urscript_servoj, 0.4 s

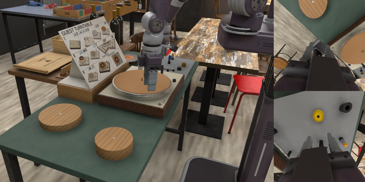R joints 22 79 14 55 2 32 -23, 509 -369 51, -1 2 -100, -1 -100 -2, 55. L joints 41 33 27 101 0 18 -7, 335 426 214, 0 0 -100, 57 -82 0, 43. Torso joints 886. Base. Camera 81 1212 608, 32 -83 -46, -93 -37 2
servoj([0.3901, 1.3798, 0.2482, 0.9615, 0.0271, 0.5620, -0.4072]) # right
rq_move(107) # right
servoj([0.7175, 0.5763, 0.4740, 1.7676, 0.0081, 0.3179, -0.1147]) # left
rq_move(139) # left
set_torso([0.886])
set_base([0.000, 0.000, 0.0000])

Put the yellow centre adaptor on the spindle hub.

servoj([0.3932, 1.4033, 0.2426, 0.9410, 0.0216, 0.5579, -0.4091]) # right
servoj([0.7164, 0.5774, 0.4735, 1.7665, 0.0045, 0.3193, -0.1110]) # left
